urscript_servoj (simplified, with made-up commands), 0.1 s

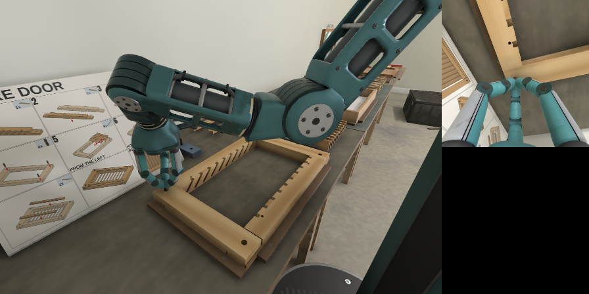R joints -13 27 82 -41 -103 -103, 532 29 58, 1 0 -100, -24 97 0, 0, tips 0 -8 152, 6 4 152, -5 3 153. Torso joints 710. Base. Camera 337 394 357, 15 -86 -48, -99 -16 -2
servoj([-0.2211, 0.4703, 1.4284, -0.7213, -1.7997, -1.7967])
rq_move(255)
set_thumb([0.000, -0.008, 0.152])
set_index([0.006, 0.004, 0.152])
set_middle([-0.005, 0.003, 0.153])
set_torso([0.710])
set_base([0.000, 0.000, 0.0000])

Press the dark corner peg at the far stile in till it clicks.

servoj([-0.2206, 0.4669, 1.3920, -0.7144, -1.7745, -1.7736])
set_thumb([0.000, -0.004, 0.150])
set_index([0.000, 0.000, 0.148])
set_middle([0.003, -0.002, 0.148])
set_base([0.000, 0.000, -0.0004])
